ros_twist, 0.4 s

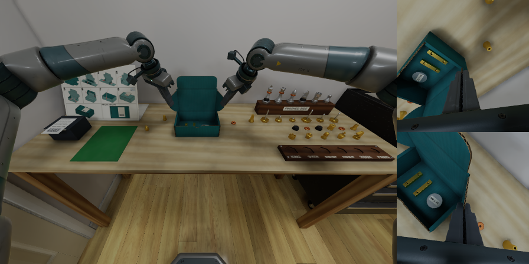R 718 -123 145, 43 27 -86, 61 -79 5, 2. L 717 134 146, 33 -19 -92, 60 80 6, 2. Base. Head 0 40. Camera 141 0 451, 76 0 -65, 0 -100 0

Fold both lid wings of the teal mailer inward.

right_twist: {linear: {x: -0.024, y: 0.031, z: -0.008}, angular: {x: 0.09, y: -0.11, z: -0.68}}
right_gripper: {position: 0.000}
left_twist: {linear: {x: -0.023, y: -0.031, z: -0.010}, angular: {x: -0.08, y: -0.11, z: 0.67}}
left_gripper: {position: 0.000}
cmd_vel: {linear: {x: 0.000, y: 0.000}, angular: {z: 0.000}}
head: {pan: 0.00, tilt: 0.00}
